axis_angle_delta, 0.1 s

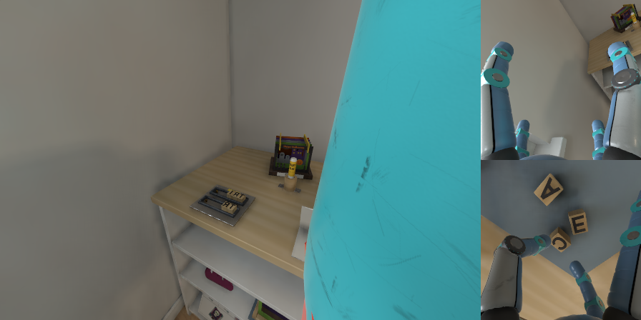R -120 -619 58, -1 1 -100, -100 -5 1, 36, tips 0 -25 124, 95 0 110, 0 25 124, -96 0 109. L 409 291 410, 36 -93 -7, -92 -37 11, 126, tips 0 73 123, 73 0 123, 0 -73 123, -73 0 123. Base. Head -59 25. Camera 122 -79 376, 47 -78 -42, -86 -51 0

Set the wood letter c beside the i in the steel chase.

right position: 0.2 0.0 -1.7; rotation: -0.06 0.12 0.99 0.6; thumb: 0.0 0.0 0.0; index: 0.2 0.0 -0.1; middle: 0.0 0.0 0.0; ring: 0.0 0.0 0.0
left position: 0.0 0.0 0.0
base: 0.0 0.0 0.0
